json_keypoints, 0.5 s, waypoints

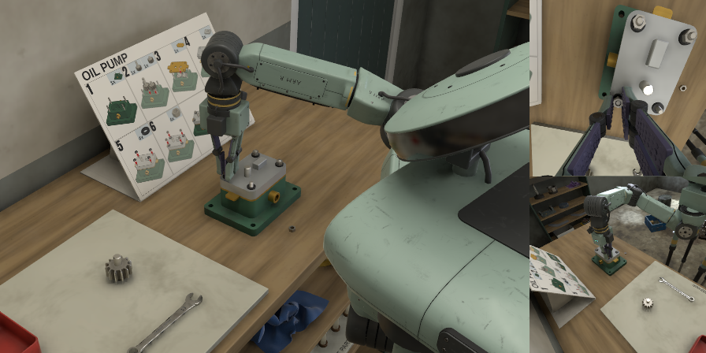R 704 -73 111, 0 0 -100, -90 -44 0, 11. Base. Camera -154 598 848, 61 -55 -57, -67 -75 1
{"arm": {"points": [704.5, -73.1, 231.5, 718.0, -66.4, 111.5, 690.3, -79.9, 111.5]}, "base": [0.0, 0.0, 0.000]}

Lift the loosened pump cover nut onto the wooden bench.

{"arm": {"points": [704.3, -72.7, 232.5, 704.0, -63.1, 112.5, 704.3, -83.1, 112.5]}, "base": [-0.1, 0.0, 0.000]}
